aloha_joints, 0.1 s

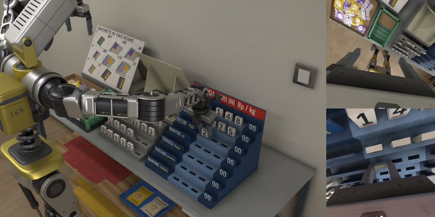R joints 99 64 -115 79 93 -59 15, 527 -436 167, 27 0 -96, 1 -100 0, 37. L joints 133 45 -101 93 -58 108 -112, 403 220 469, 0 0 -100, 30 -95 0, 110. Torso joints 476. Base. Camera -445 -1208 1043, 59 61 -53, 71 -70 -2
[2.316, 0.786, -1.756, 1.629, -1.021, 1.883, -1.956, 1.00, 1.729, 1.113, -2.014, 1.381, 1.629, -1.029, 0.253, 0.33, 0.476, 0.000, 0.000, 0.000]

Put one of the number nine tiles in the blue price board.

[2.316, 0.787, -1.756, 1.631, -1.021, 1.883, -1.955, 1.00, 1.747, 1.128, -2.009, 1.402, 1.622, -1.048, 0.260, 0.33, 0.476, 0.000, 0.000, 0.000]
